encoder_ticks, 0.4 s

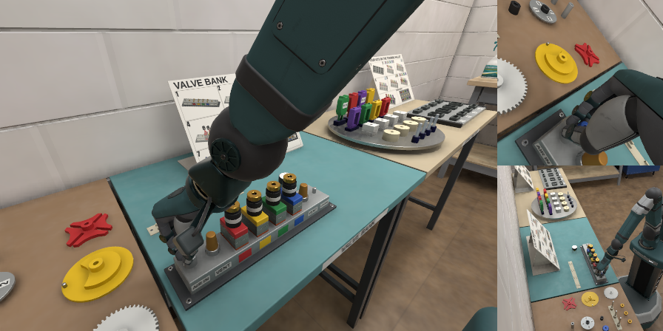R joints 9 9 136 -2 0, 497 -56 66, 0 0 -100, 99 -16 0, 2, tips 20 38 123, 21 52 124, 4 59 126. Torso joints 582. Base. Camera 297 139 360, 36 -80 -47, -92 -40 -2
2154,2156,3591,2025,2046,2,20,38,123,21,52,124,4,59,126,582,0,0,2048

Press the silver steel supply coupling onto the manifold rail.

2156,2159,3589,2023,2045,0,20,41,122,21,50,123,4,57,125,582,0,0,2048
